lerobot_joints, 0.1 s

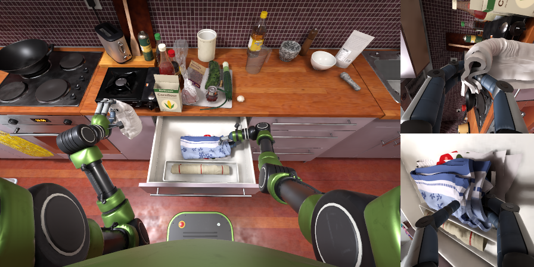R joints 12 22 44 70 -93 64, 545 -136 777, 1 54 -84, -1 -84 -54, 27, tips 0 -22 146, 12 22 147, -12 21 147. L joints 29 -7 133 19 -88 -23, 551 361 1128, 99 -1 -13, -13 0 -99, 3, tips 0 13 145, 12 -6 147, -12 -7 147. Torso joints 693. Base. Head 0 60. Camera 100 0 1682, 50 0 -87, 0 -100 0
{"right_j1.pos": 11.8, "right_j2.pos": 21.6, "right_j3.pos": 44.4, "right_j4.pos": 70.0, "right_j5.pos": -92.7, "right_j6.pos": 63.5, "right_grip.pos": 21, "right_thumb_x.pos": 0.0, "right_thumb_y.pos": -22.5, "right_thumb_z.pos": 145.8, "right_index_x.pos": 11.5, "right_index_y.pos": 21.6, "right_index_z.pos": 146.9, "right_middle_x.pos": -11.5, "right_middle_y.pos": 21.4, "right_middle_z.pos": 146.7, "left_j1.pos": 28.8, "left_j2.pos": -6.6, "left_j3.pos": 132.7, "left_j4.pos": 19.4, "left_j5.pos": -87.7, "left_j6.pos": -23.4, "left_grip.pos": 2, "left_thumb_x.pos": 0.0, "left_thumb_y.pos": 13.5, "left_thumb_z.pos": 145.5, "left_index_x.pos": 11.5, "left_index_y.pos": -6.3, "left_index_z.pos": 147.3, "left_middle_x.pos": -11.5, "left_middle_y.pos": -6.9, "left_middle_z.pos": 146.8, "t1.pos": 693.1, "forward.pos": 0.0, "left.pos": 0.0, "turn_left.pos": 0.0, "pan.pos": 0.0, "tilt.pos": 60.1}

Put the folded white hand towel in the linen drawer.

{"right_j1.pos": 13.0, "right_j2.pos": 21.1, "right_j3.pos": 46.3, "right_j4.pos": 68.2, "right_j5.pos": -93.5, "right_j6.pos": 64.5, "right_grip.pos": 22, "right_thumb_x.pos": 0.0, "right_thumb_y.pos": -22.4, "right_thumb_z.pos": 145.6, "right_index_x.pos": 11.5, "right_index_y.pos": 21.8, "right_index_z.pos": 146.8, "right_middle_x.pos": -11.5, "right_middle_y.pos": 21.7, "right_middle_z.pos": 146.6, "left_j1.pos": 28.8, "left_j2.pos": -6.6, "left_j3.pos": 132.7, "left_j4.pos": 19.3, "left_j5.pos": -87.7, "left_j6.pos": -23.4, "left_grip.pos": 0, "left_thumb_x.pos": 0.0, "left_thumb_y.pos": -16.6, "left_thumb_z.pos": 128.6, "left_index_x.pos": 11.5, "left_index_y.pos": 18.0, "left_index_z.pos": 134.1, "left_middle_x.pos": -11.5, "left_middle_y.pos": 16.4, "left_middle_z.pos": 134.2, "t1.pos": 693.1, "forward.pos": 0.0, "left.pos": -0.1, "turn_left.pos": 0.0, "pan.pos": 0.0, "tilt.pos": 60.1}
